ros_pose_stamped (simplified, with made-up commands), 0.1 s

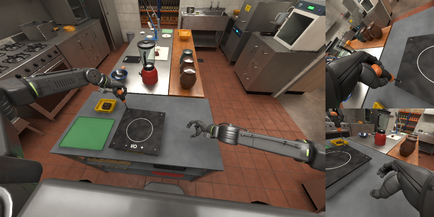R 417 -118 172, -10 51 -85, 98 21 1, 44, tips 13 11 105, 20 68 105, 6 68 105, -8 34 55, -18 33 50. L 576 305 254, -2 2 -100, -77 64 2, 25, tips 13 -19 104, 20 -57 105, 5 -57 105, -9 -36 47, -18 -35 43. Base. Head 6 52. Camera 128 7 723, 62 6 -78, 10 -99 0
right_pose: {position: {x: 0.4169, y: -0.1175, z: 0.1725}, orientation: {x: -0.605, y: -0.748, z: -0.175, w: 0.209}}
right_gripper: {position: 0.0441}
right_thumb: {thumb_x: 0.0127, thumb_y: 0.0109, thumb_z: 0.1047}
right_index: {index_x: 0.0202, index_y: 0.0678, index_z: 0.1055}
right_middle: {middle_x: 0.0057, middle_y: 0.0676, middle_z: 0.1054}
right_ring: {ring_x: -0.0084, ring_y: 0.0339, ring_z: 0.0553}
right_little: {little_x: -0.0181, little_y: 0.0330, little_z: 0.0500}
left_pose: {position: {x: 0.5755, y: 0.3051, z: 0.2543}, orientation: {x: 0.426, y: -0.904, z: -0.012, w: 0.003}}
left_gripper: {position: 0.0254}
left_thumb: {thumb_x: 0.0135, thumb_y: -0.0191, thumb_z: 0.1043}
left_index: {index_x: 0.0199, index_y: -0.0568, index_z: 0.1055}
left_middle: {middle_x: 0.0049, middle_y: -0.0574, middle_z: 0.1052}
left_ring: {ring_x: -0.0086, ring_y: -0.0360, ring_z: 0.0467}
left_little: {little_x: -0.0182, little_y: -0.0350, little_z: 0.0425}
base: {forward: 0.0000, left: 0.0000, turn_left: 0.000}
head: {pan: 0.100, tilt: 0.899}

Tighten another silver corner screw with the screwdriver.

right_pose: {position: {x: 0.4171, y: -0.1172, z: 0.1725}, orientation: {x: -0.605, y: -0.748, z: -0.175, w: 0.209}}
right_thumb: {thumb_x: 0.0129, thumb_y: 0.0110, thumb_z: 0.1048}
right_ring: {ring_x: -0.0085, ring_y: 0.0339, ring_z: 0.0545}
right_little: {little_x: -0.0179, little_y: 0.0330, little_z: 0.0501}
left_pose: {position: {x: 0.5748, y: 0.3071, z: 0.2535}, orientation: {x: 0.168, y: -0.986, z: 0.001, w: 0.000}}
left_gripper: {position: 0.0102}
left_thumb: {thumb_x: 0.0139, thumb_y: -0.0393, thumb_z: 0.0983}
left_index: {index_x: 0.0193, index_y: -0.0478, index_z: 0.1031}
left_middle: {middle_x: 0.0051, middle_y: -0.0468, middle_z: 0.1017}
left_ring: {ring_x: -0.0087, ring_y: -0.0361, ring_z: 0.0465}
left_little: {little_x: -0.0179, little_y: -0.0349, little_z: 0.0425}
base: {forward: 0.0000, left: 0.0003, turn_left: 0.000}
